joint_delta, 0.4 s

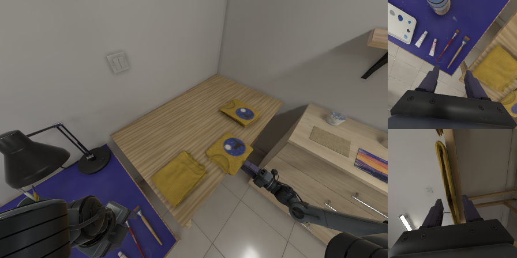R joints -55 60 -7 107 44 28 -36, 346 -429 8, 96 27 0, 0 1 -100, 46. L joints 127 33 -112 133 -68 22 47, 347 130 188, 0 0 -100, 63 -78 0, 60. Torso joints 322. Base. Head -30 50. Camera 227 -39 671, 56 -32 -77, -50 -87 0

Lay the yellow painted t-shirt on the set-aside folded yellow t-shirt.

R458499516502523520508500 B500500500
